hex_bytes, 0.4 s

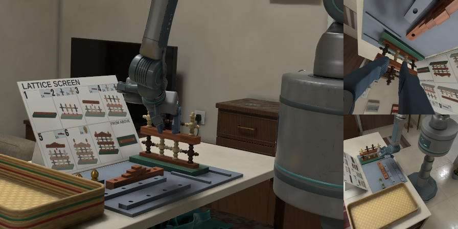R -10 310 1612, 18 70 69, -97 0 25, 29. Base. Camera 1329, 1 17 99, 100 -5 0

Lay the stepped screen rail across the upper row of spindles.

BA2A387D0A827DCA96AD5800800800
